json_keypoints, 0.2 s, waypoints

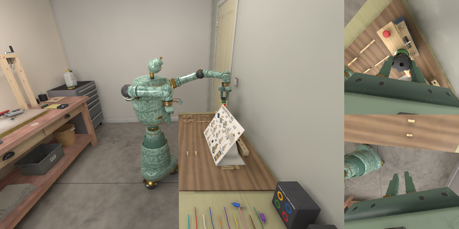R 586 -231 274, 0 0 -100, 91 -41 0, 17. L 561 473 255, 0 0 -100, 100 -4 0, 44. Base. Camera 1355 -831 765, -70 58 -41, 65 76 -5
{"right": {"points": [586.1, -230.9, 394.5, 569.0, -223.2, 274.5, 602.6, -238.4, 274.4]}, "left": {"points": [561.6, 473.0, 375.2, 593.4, 471.8, 255.1, 529.3, 474.4, 255.3]}, "base": [0.0, 0.0, 0.000]}

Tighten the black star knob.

{"right": {"points": [586.2, -230.6, 394.5, 569.1, -222.9, 274.6, 602.7, -238.1, 274.5]}, "left": {"points": [562.1, 473.3, 374.6, 588.7, 472.0, 254.5, 534.5, 474.8, 254.7]}, "base": [0.0, 0.1, 0.000]}
